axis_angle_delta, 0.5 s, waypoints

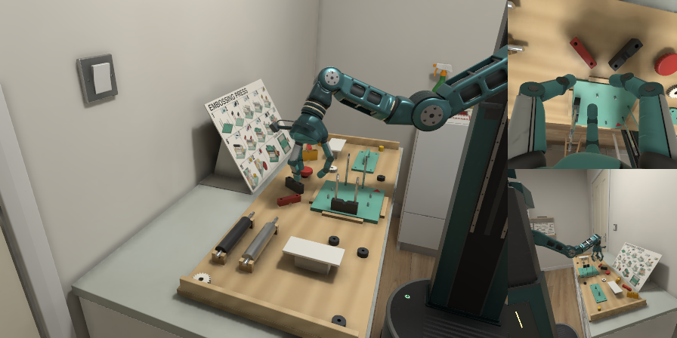R 302 -536 111, 0 0 -100, -93 36 0, 58, tips 0 -37 153, 32 19 152, -32 19 152. Base. Camera 1173 -305 528, -83 -37 -42, -40 92 -1

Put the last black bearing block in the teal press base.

position: -0.4 0.0 0.2; rotation: 0.03 -0.99 -0.17 0.3; gripper: 5.8; thumb: 0.0 -0.1 0.0; index: 0.0 0.0 0.0; middle: 0.0 0.0 0.0
base: 0.5 0.0 0.0
